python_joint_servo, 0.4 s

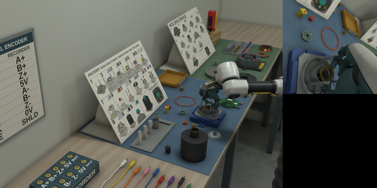R joints -15 32 115 -8 -94 65, 301 -458 64, -18 -11 -98, 50 -87 0, 15, tips 17 25 107, 17 66 108, 6 45 64, -10 42 57, -22 41 52. Torso joints 453. Base. Camera 627 846 797, -3 -89 -46, -100 3 0
arm.servo_j([-0.263, 0.552, 2.003, -0.146, -1.641, 1.140])
arm.gripper.move(0.015)
arm.move_thumb(0.017, 0.025, 0.107)
arm.move_index(0.017, 0.066, 0.108)
arm.move_middle(0.006, 0.045, 0.064)
arm.move_ring(-0.010, 0.042, 0.057)
arm.move_little(-0.022, 0.041, 0.052)
torso.move(0.453)
base.move(0.000, 0.000, 0.000)

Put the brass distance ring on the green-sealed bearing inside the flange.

arm.servo_j([-0.259, 0.622, 2.004, -0.004, -1.665, 1.153])
arm.gripper.move(0.000)
arm.move_thumb(0.018, 0.027, 0.105)
arm.move_index(0.018, 0.062, 0.107)
arm.move_ring(-0.011, 0.042, 0.057)
arm.move_little(-0.021, 0.040, 0.052)
